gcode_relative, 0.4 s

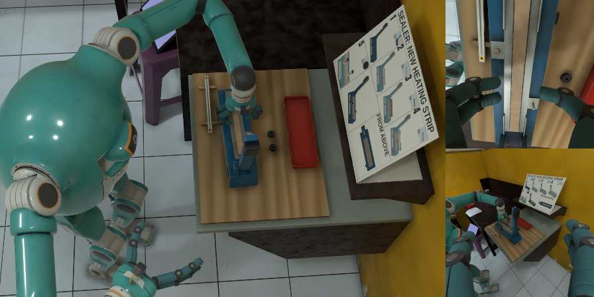R 412 -277 547, 24 93 -29, 97 -26 -4, 126, tips 0 -75 146, 12 74 147, -12 74 147. L 387 307 110, -2 -1 -100, 88 47 -2, 48, tips 0 33 129, 12 -32 131, -12 -32 131. Base. Camera 634 -633 1816, -14 43 -89, 94 34 2

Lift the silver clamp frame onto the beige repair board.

T2 G91 G1 X-2.2 Y-1.0 Z-0.4 A0.1 B0.1 C-0.5 S48.0
